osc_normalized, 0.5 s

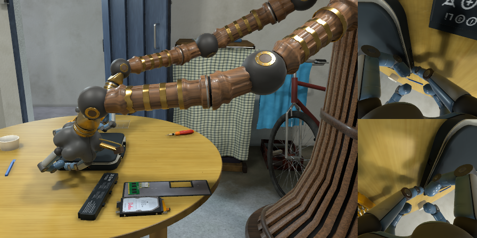R 951 9 25, 38 44 -81, 56 59 58, 5, tips 0 10 172, 34 0 132, 0 34 132, -34 0 132. L 956 302 25, 40 -41 -82, -59 56 -57, 7, tips 0 -7 174, 35 0 132, 0 -34 132, -34 0 132. Camera 684 1202 463, -6 -95 -30, -100 5 2

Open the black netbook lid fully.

[-0.428, 0.011, 0.096, -0.055, 0.062, 0.065, 0.85, 0.000, -0.052, 0.037, 0.000, 0.000, 0.000, 0.000, 0.000, 0.000, 0.000, 0.000, 0.000, -0.429, 0.018, 0.093, 0.049, 0.056, -0.170, 0.86, 0.000, 0.036, 0.017, 0.000, 0.000, 0.000, 0.000, 0.000, 0.000, 0.000, 0.000, 0.000]
